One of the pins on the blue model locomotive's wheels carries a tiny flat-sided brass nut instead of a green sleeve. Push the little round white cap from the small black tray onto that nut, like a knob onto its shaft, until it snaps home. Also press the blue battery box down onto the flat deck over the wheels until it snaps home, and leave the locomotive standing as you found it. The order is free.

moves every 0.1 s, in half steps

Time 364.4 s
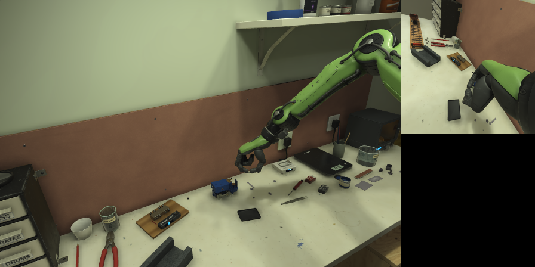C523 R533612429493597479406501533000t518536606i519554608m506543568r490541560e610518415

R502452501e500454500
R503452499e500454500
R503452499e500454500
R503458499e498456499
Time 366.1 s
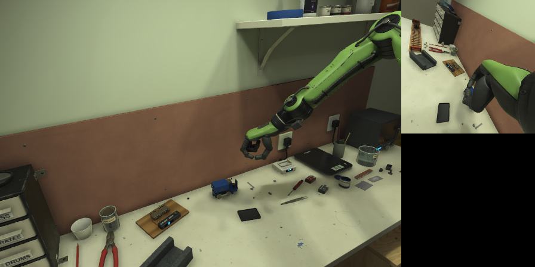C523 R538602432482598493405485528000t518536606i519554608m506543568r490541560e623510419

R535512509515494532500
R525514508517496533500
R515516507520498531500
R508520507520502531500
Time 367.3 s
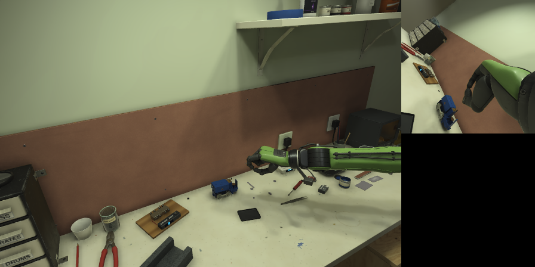C523 R536617440442570541426433510000t518536606i519554608m506543568r490541560e652591398

R468540509531512493500
R466540508531510489500
R466540508532508485500
R469538507531506480500
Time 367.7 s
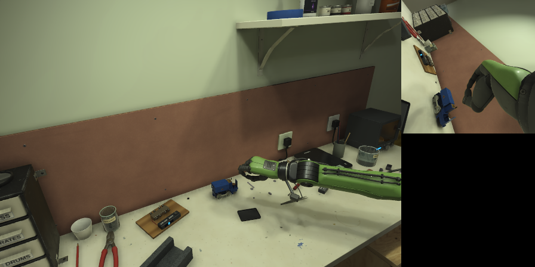C523 R530625443450563560422438501000t518536606i519554608m506543568r490541560e641606387

R470534508530504478500
R472532508529504475500
R477532507529502475500
R479530508529500475500
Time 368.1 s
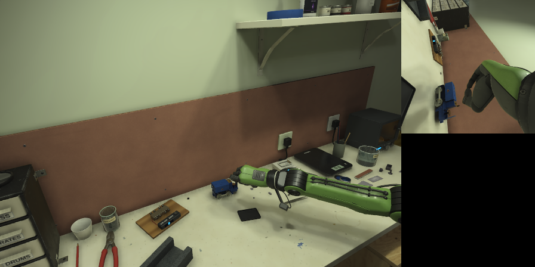C523 R524632445462556573412452491000t518536606i519554608m506543568r490541560e630613381

R481528509527498475500
R483526507525498474500
R485526508525498472500
R487526509525496472500
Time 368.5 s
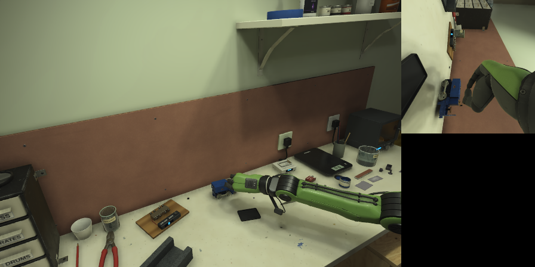C523 R521637447471548583405472483000t518536606i519554608m506543568r490541560e622616377

R489524509525496472500
R491524510525494472500t500501500i501497498
R490524512523494472500
R493524510523494474500
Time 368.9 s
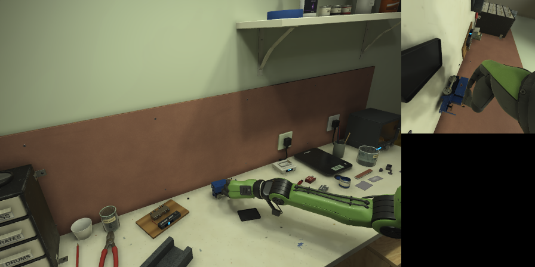C523 R519642450476537590403496476000t518536607i519553607m506543568r490541560e616616376

R493522510520494475500
R493524508518494476500
R493520508517494478500
R496520507514494481500
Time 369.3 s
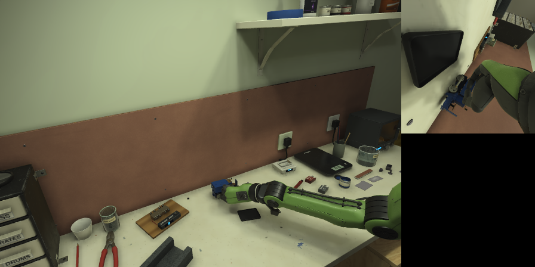C523 R517647452478528593405516473000t518536607i520553607m506543568r490541560e611616375

R497520503511496485500
R497518503509496486500
R497516501505498489500t500503499i500499500
R499514502504498493500
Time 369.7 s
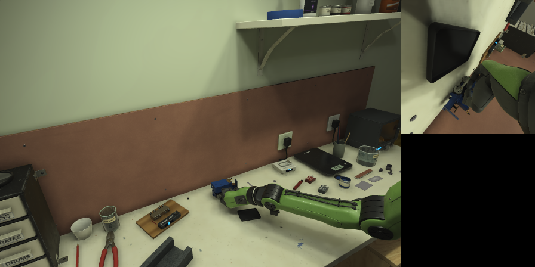C523 R517650453478524594408528471000t518536607i520553607m506543568r490541560e608616375

R500508500
R500502500501500498500
hold
hold
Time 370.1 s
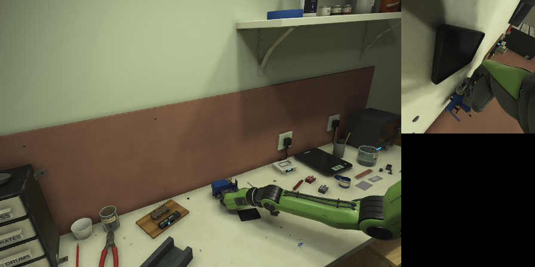C523 R517651453478523595409529471000t517536607i519554608m506543568r490541560e608616375

R497506501
R496512505
R497514510
R497510510
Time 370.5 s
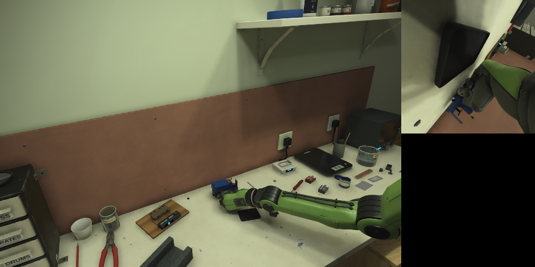C523 R516653454478523595409529471000t517536607i519554608m506543568r490541560e606615376

R497506510
R495500509502500501500
R496500507
R498500506
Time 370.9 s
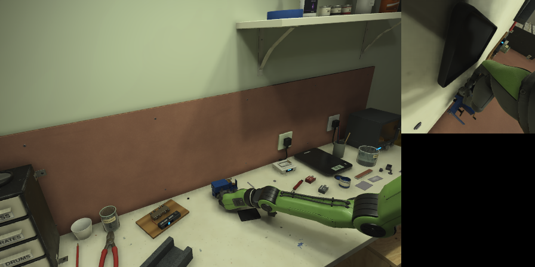C523 R516654456478523595409529472000t517536607i519554608m506543568r490541560e604615376

hold
hold
hold
Rt500501499
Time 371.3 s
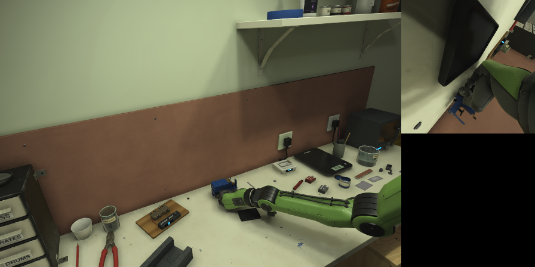C523 R516654456478522595409529472000t517536607i519554608m506543568r490541560e604615377

Rt500499500i500499500
Rt500498500i500502500
Rt500497500i500503500
Rt500496500i499507500m500500502r500500502
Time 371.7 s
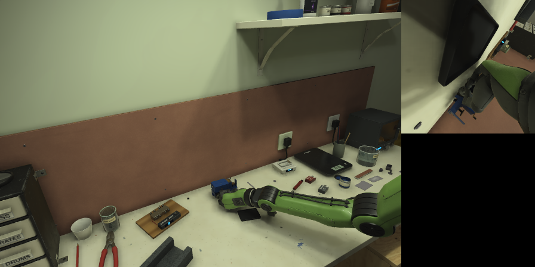C523 R516654456478522595409529472001t517534607i519556608m506543568r490541560e604615377

Rt500498500i499506500m500500504r500499504
Rm500500505r500499504
Rr500499503
Rm500500502r500500502
hold
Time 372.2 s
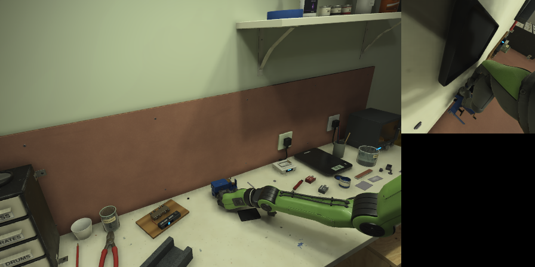C523 R516654456478522595409529472004t517533607i518561607m506543573r490540565e604615377

hold
R502496494496502501500
R504494487489506503500
R507490483481510507500m500500501
R505488485476512509500
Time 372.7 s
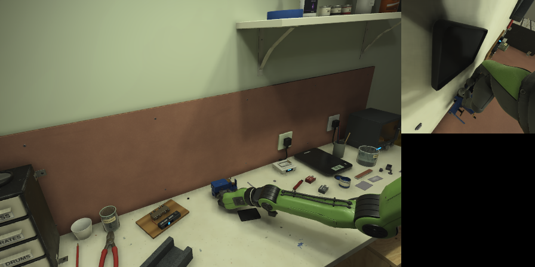C523 R516653454481529594407525473005t517533607i518561608m506543573r490540565e606615376

R504484487474516511500
R504482489473518513500
R502480492473518513500r500500501
R502480494473520513500
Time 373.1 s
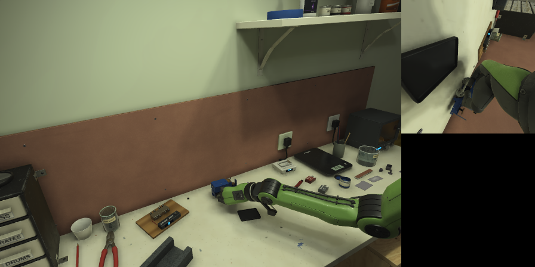C523 R518650451489546588403513481005t517533607i518561608m506543574r490540566e607615376

R500478494473520513500
R500480494472522515500
R499480496472522515500
R499480497475522513500
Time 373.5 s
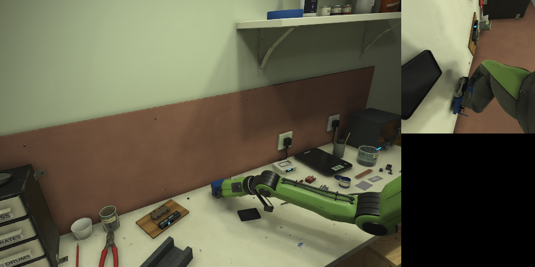C523 R518647450496562578400500495005t517533607i518561608m506543574r490540566e606614378

R496478499475522513500
R496480499475522513500
R496480501477524514500
R497480503477524514500
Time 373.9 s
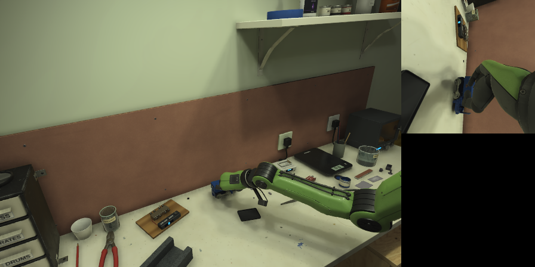C523 R517643449502575566401491513005t517533607i518561608m506543574r490540566e604613379

R498482506477526514500
R498486508477526512500
R499486510478526510500
R499488510478526510500
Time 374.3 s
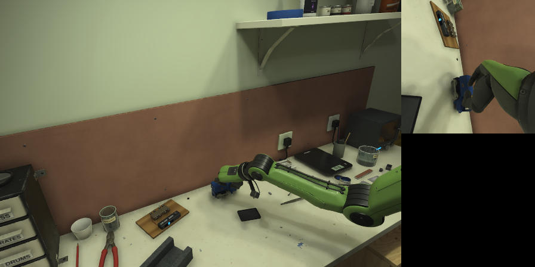C523 R517640450506585552406486533005t517533607i518561608m506543574r490540566e600611382

R498488512478528510500
R498488512478528510500
R498488514480528511500
R498490514480528511500
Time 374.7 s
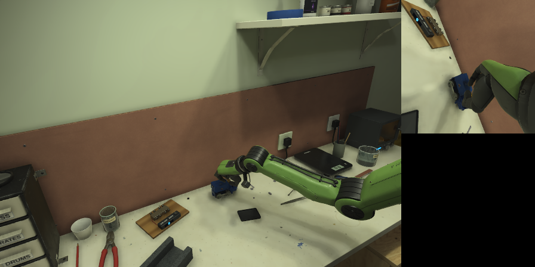C523 R517638452508593537416486553005t517533607i518561608m506543574r490540566e596607385

R497492516480528511500
R495492515482528511500
R495492515482528511500
R495494517480530511500
